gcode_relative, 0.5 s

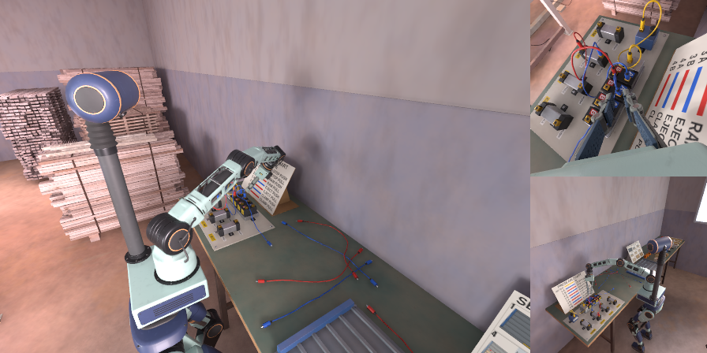R 528 439 145, -39 45 -81, 75 66 1, 21. Base. Camera -15 -695 818, 45 78 -43, 86 -50 -2

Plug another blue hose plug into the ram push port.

G91 G1 X-10.5 Y-26.0 Z75.5 A-14.3 B-12.0 C-7.8 S27.4
